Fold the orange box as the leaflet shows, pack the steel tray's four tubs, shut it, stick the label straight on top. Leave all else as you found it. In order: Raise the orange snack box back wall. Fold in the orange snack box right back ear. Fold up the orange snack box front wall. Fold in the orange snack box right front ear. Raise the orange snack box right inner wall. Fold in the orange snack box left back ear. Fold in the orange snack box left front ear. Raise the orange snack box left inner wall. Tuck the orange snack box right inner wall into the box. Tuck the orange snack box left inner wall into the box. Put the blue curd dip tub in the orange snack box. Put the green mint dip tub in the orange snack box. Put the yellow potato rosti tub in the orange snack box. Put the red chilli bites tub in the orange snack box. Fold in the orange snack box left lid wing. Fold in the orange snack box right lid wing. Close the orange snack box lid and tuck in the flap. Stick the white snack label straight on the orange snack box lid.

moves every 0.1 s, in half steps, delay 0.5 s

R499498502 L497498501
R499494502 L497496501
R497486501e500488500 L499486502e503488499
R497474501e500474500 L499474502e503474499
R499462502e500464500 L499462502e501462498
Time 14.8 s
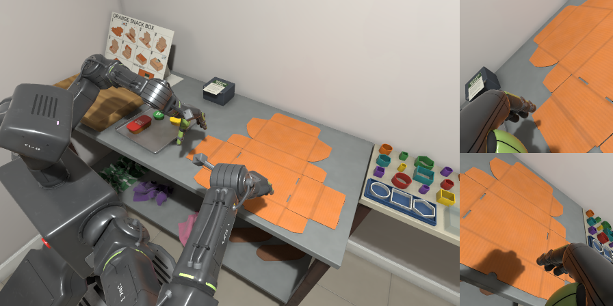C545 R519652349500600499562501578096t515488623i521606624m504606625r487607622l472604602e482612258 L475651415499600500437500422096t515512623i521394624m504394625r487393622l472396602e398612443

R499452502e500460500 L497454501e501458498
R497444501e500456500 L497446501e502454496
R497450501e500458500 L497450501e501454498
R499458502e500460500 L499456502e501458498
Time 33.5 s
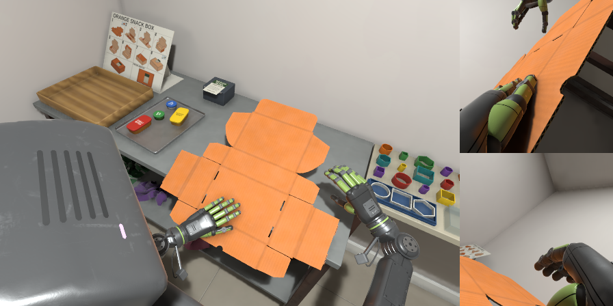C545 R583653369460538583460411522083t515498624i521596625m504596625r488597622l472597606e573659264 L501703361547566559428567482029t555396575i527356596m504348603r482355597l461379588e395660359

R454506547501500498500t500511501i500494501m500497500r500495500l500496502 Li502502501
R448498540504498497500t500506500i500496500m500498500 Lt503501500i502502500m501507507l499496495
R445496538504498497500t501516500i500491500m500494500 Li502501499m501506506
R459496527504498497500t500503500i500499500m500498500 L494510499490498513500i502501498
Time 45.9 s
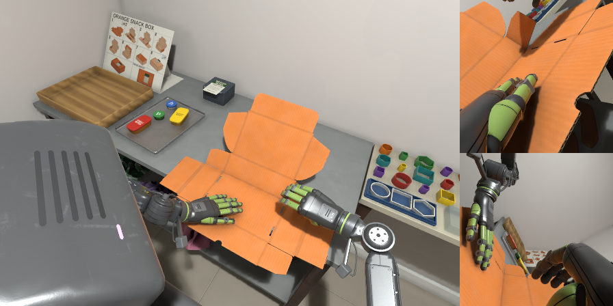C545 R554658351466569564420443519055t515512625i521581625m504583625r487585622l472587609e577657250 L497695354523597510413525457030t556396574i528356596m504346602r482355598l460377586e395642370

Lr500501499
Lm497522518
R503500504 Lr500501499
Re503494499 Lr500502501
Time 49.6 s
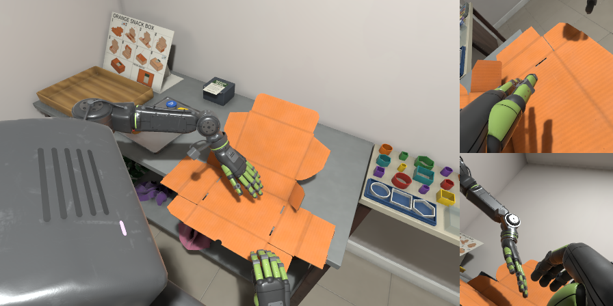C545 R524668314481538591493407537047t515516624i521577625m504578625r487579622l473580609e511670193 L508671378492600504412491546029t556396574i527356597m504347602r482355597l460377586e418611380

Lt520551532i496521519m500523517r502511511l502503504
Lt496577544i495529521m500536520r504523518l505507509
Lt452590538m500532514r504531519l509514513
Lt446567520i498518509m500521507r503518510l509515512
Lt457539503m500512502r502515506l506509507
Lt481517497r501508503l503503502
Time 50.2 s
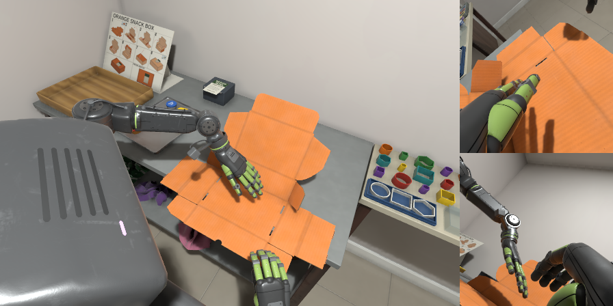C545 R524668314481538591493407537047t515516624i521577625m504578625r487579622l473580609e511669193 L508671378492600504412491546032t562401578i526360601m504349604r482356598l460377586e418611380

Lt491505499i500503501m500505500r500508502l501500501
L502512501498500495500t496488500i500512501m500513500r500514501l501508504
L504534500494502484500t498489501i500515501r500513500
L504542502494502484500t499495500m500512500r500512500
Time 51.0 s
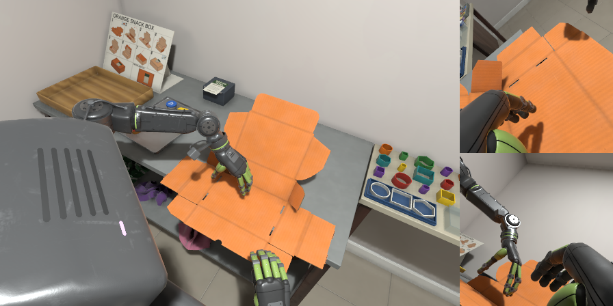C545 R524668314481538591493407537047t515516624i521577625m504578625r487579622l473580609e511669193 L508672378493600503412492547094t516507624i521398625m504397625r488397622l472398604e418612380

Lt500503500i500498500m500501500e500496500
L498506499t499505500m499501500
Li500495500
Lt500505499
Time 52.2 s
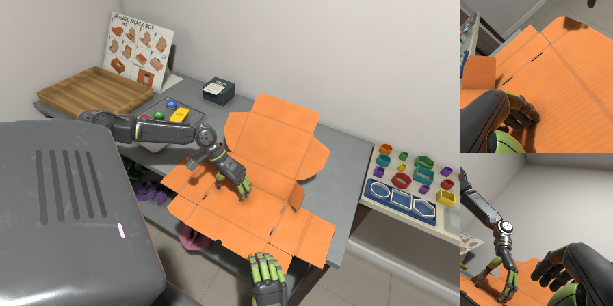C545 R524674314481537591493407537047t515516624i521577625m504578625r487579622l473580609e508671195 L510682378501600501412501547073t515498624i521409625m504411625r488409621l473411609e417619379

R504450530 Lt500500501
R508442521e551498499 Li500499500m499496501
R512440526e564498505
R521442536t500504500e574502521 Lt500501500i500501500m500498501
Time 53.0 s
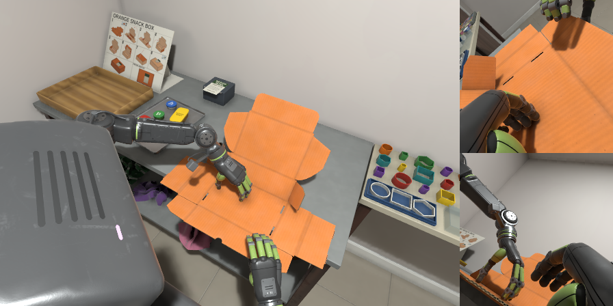C545 R524674329482538591493407537050t515512624i521577625m504578625r487579622l473580609e516679206 L510682378501600501412500547073t515498625i521410625m504411625r488409621l473411609e418619379

R530514563t498512499e515518562 Lt501486500i501505501m501501501
R528530559t498511499e494522561 Lt501491500i501501501m500498501
R512518530e489512528 Lt501495500i502500500m500497500
R491484487t498502500e501494483 Lt501497500i502499500m500497500
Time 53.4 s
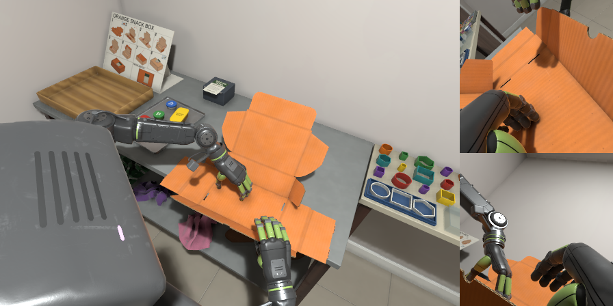C545 R528664337482538591493408537054t516509624i521577625m504578625r487579622l473580609e532680212 L510682379501600502412500547072t515498625i520411625m503412625r488409621l473411609e418619379

R475462453t498500500e508480449 Lt501499500i502498500m500497500
R471460440t498499500e505474438 Lt501500500m500497500
R478458439t499498500e504470435 Li501497500
R491452439t499497500e509464438 Lt501500500
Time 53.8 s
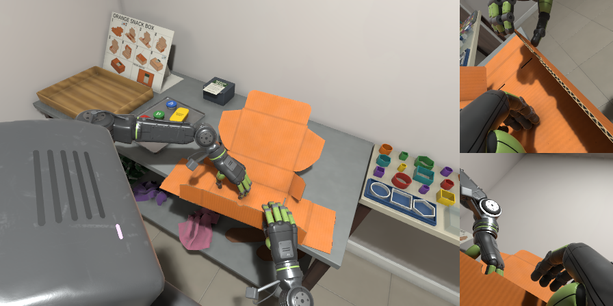C545 R534665347482538591493408537044t516519624i521577625m504578625r487579622l473580609e538682224 L510682379501600502411500547064t514494625i519414626m504414625r488409621l473410609e417619379

R499462455t500496500e508470455 Lt501501500
R500484482t501496500e502488481 Li501496500
Re499500497
hold
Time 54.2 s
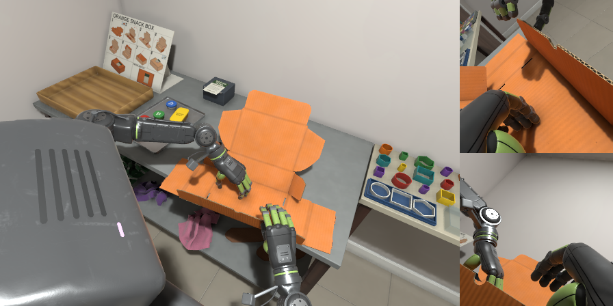C545 R531661341482538591493408537041t514522624i521577625m504578625r487579622l473580609e539679216 L510682379501600501412500547066t514494624i520414625m504412625r488409621l473410609e417619379

Lt501501500
L494528495
L494532495
R485502495 L492534494498506504500
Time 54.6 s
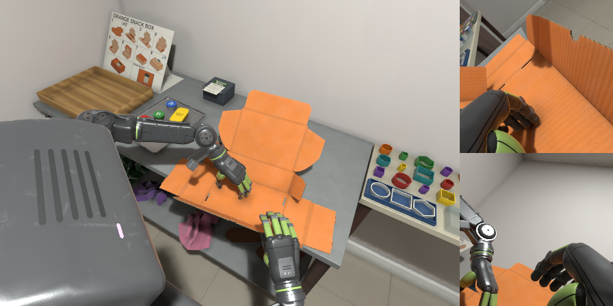C545 R529654331482538591493407537045t514518624i521577625m504578625r487579622l473580609e541673206 L510682379501600501412500547067t514495624i519415625m504411625r488409621l473410609e417619379

R458506487 L490534489498512504500
R440512483500502500500 L487534485498516504500
R437516484e443506480 L484534482498516504500
R449530492 L484534482498516504500
R462546502 L484534482498518504500
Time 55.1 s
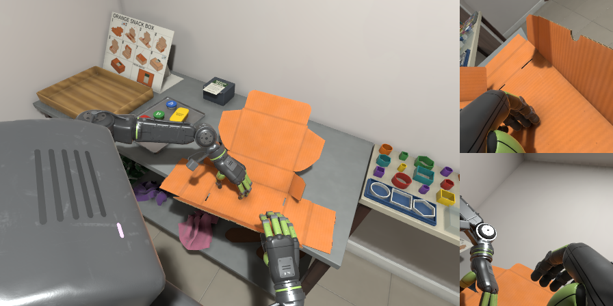C545 R529654332482538591493407537046t515517624i521577625m504578625r487579622l473580609e541673207 L510682379501600501412501547067t514495624i519415625m504411625r488409621l473410609e417619379

R470558508 L485534484496514505500
R473562511
R481546509
R491520505 L488534492498502504500
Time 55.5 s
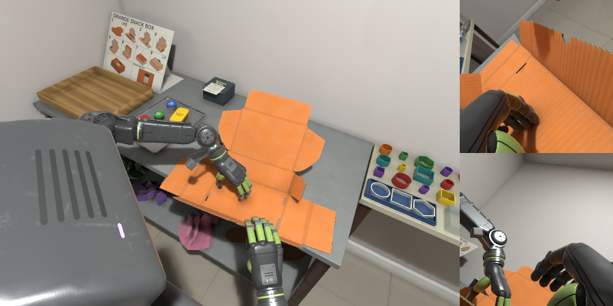C545 R518656328483537591494407537046t515516624i521577625m504578625r487579622l473580609e531674203 L510682378502600501416501554070t513496624i519412625m504411625r488409621l473410609e418620379

hold
R502500501
Rt500501500m500498500r500498500
R518496504491500509500t501504500i500499500m500499500r500497500l500498500
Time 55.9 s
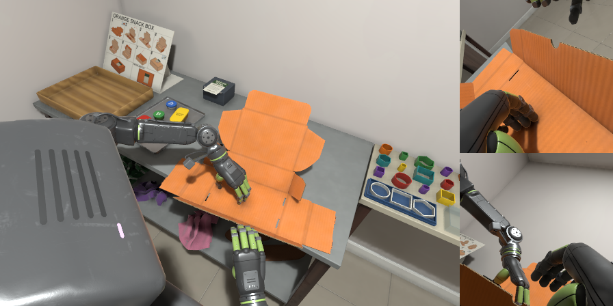C545 R511667329483537591493407536046t515516624i521577625m504578625r487579622l473580609e512678204 L509682376502600501420501560072t510498623i519410625m503411625r488409621l473410609e418621379

R546490506478500523500t501512499i500495500m500497499r500495500l500495500e629484489
R563486507471500533500t500503500i500496500m500496500
R566486509471500535500t501510498i500494499m500495499r500495500l500495500
R564486510469500534500t500499500i500497500m500496500
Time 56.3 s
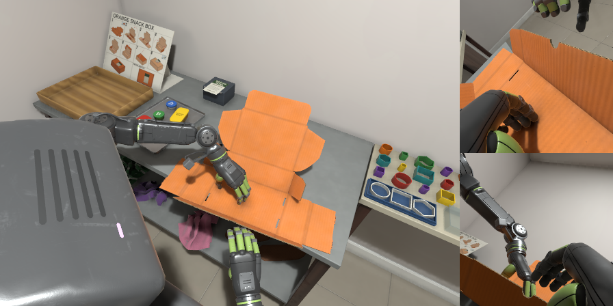C545 R510670330483537591493407537046t515516624i521577625m504578625r487579622l473580609e509678204 L509682376502600502420501560072t510498623i519410625m503411625r488409621l473410609e418621379

R561488511469500534500t500508499i500496500m500499500r500496500l500496500
R548500516474502528500t501516496i500491499m500496499r500497500l500496500
R527514522486502516500t500501500i500499500m500499500r500496500l500496500
R510524527t500507498i500494499m500495499r500496500l500496500 L489526495
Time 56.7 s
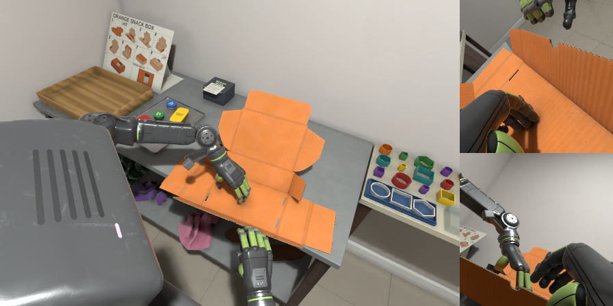C545 R518669330477546586506413549035t515524624i521574625m504575625r487574622l473576609e532674203 L509682376502600502420501560072t509497623i519410625m503410625r488409621l473410609e418621379

R499530530498500499500t499494503i500499501m500497501r500496500l500496500 L487516494
R495524524m500497501r500494500l500495500 L490512493
Rt499497502i500498501m500497501r500494500l500495500 L490512493498502504500
Rt500501501i500496500m500495500r500494500l500494500
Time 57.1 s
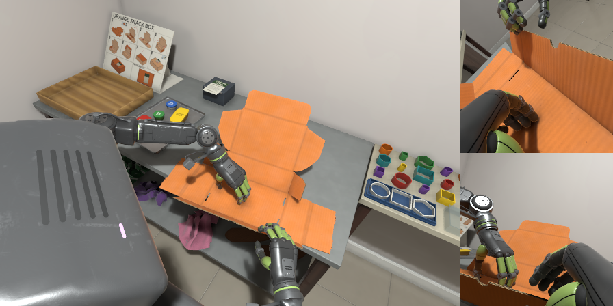C545 R530668332464557574526430566023t516532622i521568625m504571625r487570622l472571609e564657208 L509682376502600501420501560072t509498623i519410625m504411625r488409621l473410609e418621379

Rt500503500i500495500m500495500r500494500l500494500 L492512494
R498498499t500504500i500495500m500495500r500494500l500494500
Rt500504500i500495500m500495500r500494499l500494500
Rt500504500i500495500m500495500r500494499l500494500
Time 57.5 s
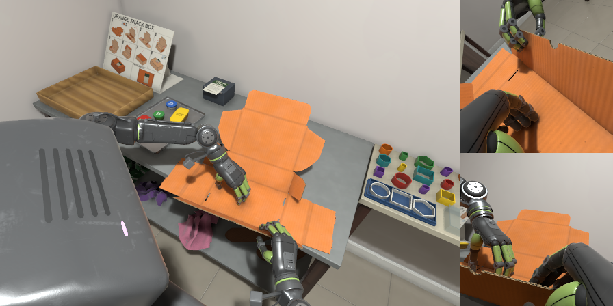C545 R531674337463558573527432568019t515532624i521564625m504567625r487564622l472566609e565660214 L509682376501600501420501560072t510497624i520409625m504410625r488409621l473410609e418621379

Rt500504500i500495500m500495500r500499499
Rt500504500i500495500m500495500
Rt500499500i500495500m500495500
Rt501508497i500496498m500498499r500499500l501499499
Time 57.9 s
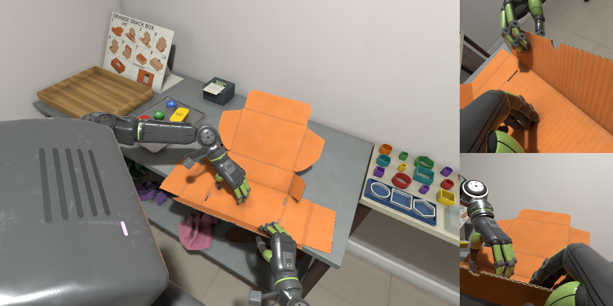C545 R531674337463558573527432568012t515533624i521559625m504561625r487557622l472559609e565660214 L509682376501600501420501561072t511497624i520409625m504410625r488409621l473410609e418621379

Rt502523491i499489495m500496497r501498499l501498499
Rt505536481i499483490m501493495r501496498
Rt505537480i499481490m501491495r501495498
Ri499479489m501490495r500496498l501498499
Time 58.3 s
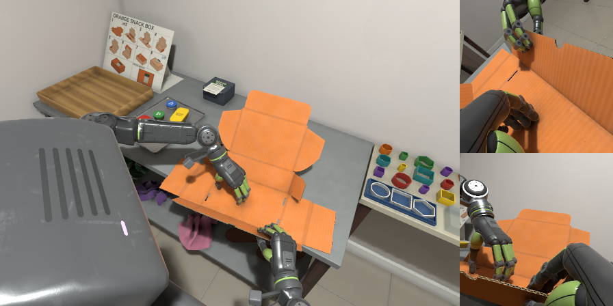C545 R531674337463558573527432568003t515537624i521554626m504556625r487554622l472553610e565660214 L509682376501600501420501561072t511497624i520409625m504410625r488409621l473410609e418621379

Rm500490495
Rr501496498
hold
hold
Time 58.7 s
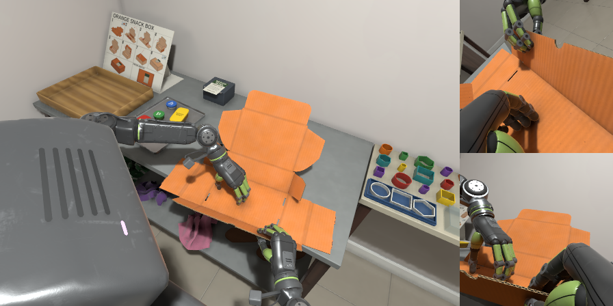C545 R531674337463558573527432568000t515540624i520552625m504553625r488554621l472553609e565660214 L509682376501600501421501561072t511497624i520409625m504410625r488409621l473410609e418621379

R492498494499504502500
R482500487499508502500
R474500481500512500500
R472498480500512500500
R471498482500512500500
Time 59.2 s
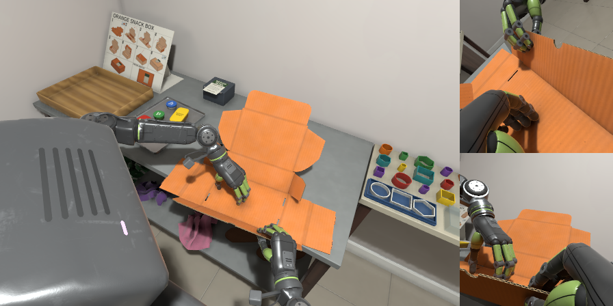C545 R531674337463558573527432568000t516541623i521552625m505553625r488553621l472553609e565660214 L508682376501600501421501561072t511497624i520409625m504410625r488409621l473410609e418621379

R473500483499514502500
R477500487499510502500
R487498494
hold
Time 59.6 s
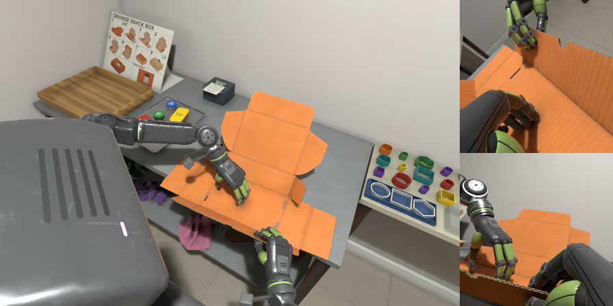C545 R528674335468558575531432566000t516541623i521552625m505553625r488554621l472553609e562662212 L508682375501600500421501561072t511497624i521410625m505410625r488409621l473410609e418621379

hold
Rt503526488i498485493m500493497r500497499l500499500 L495524502
Rt501508497i500495498m500498499r500499500 L495534502
Rt500499500i502501500m500501500r500501500l500501500 L493536501
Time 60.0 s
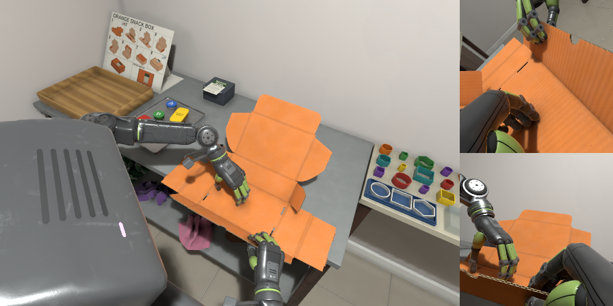C545 R524674332473558577536432564000t516541623i521552625m505553625r488554621l472553609e556665209 L508682375501600500421501561072t513497624i521410625m505410625r488409621l473410609e418621379

Rt501497500i503503500m500503500r500503500l501502500
Rt501495500i501506500m500505500r500505500l501506500
Rt501494500i500508500m500507500r500507500l500509500
Rt500495500i501506500m500505500r500505500l500507500
Ri500503500l500505500
